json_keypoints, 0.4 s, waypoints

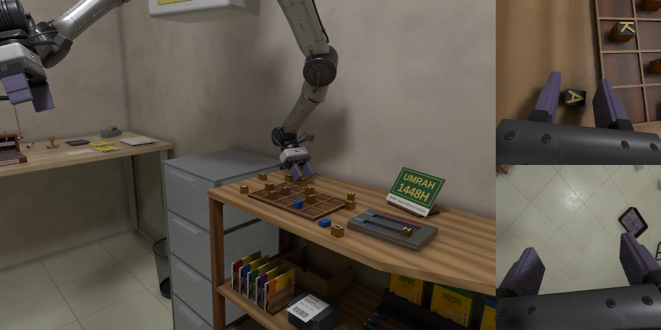R 518 -33 1203, 0 35 -94, 72 65 24, 94. L -226 244 900, 32 64 -70, 89 -45 0, 42. Camera 889 738 1260, -81 -53 -26, -55 84 0
{"right": {"points": [517.3, -74.6, 1315.2, 476.6, -69.8, 1188.9, 558.6, 4.3, 1216.7]}, "left": {"points": [-264.5, 167.5, 984.5, -198.4, 230.0, 900.4, -253.8, 257.7, 900.2]}}

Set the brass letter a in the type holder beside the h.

{"right": {"points": [517.0, -74.3, 1315.2, 476.3, -69.4, 1188.8, 558.4, 4.7, 1216.6]}, "left": {"points": [-265.0, 167.5, 979.7, -217.1, 239.0, 895.3, -236.8, 248.8, 895.3]}}
